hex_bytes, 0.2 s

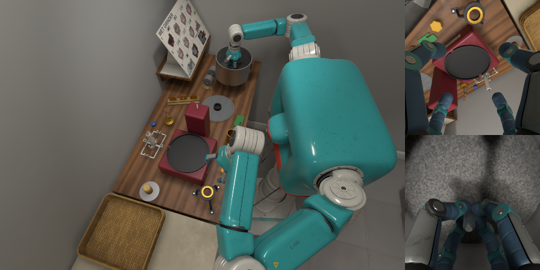R 127 882 1001, -2 100 3, -23 -3 97, 4, tips 0 -12 122, 7 0 122, 0 6 122, -10 0 123. L 30 666 284, -24 96 12, -23 7 -97, 79, tips 0 47 123, 46 0 123, 0 -46 123, -46 0 123. Base. Camera 1885, -5 85 52, 100 5 0

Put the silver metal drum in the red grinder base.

9447536AA80680176BFFF8008008008008008008008008008008008008008008008008008005F3800800800800800800800800800800800800800800800
